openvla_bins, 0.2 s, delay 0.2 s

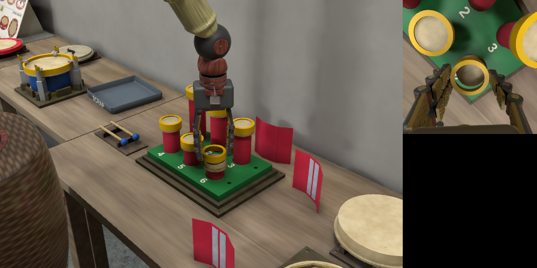R 31 37 1171, 2 87 49, 100 -6 6, 60. Base. Camera 732, -2 -87 -50

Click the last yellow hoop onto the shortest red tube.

130 129 127 128 128 128 99 128 128 128
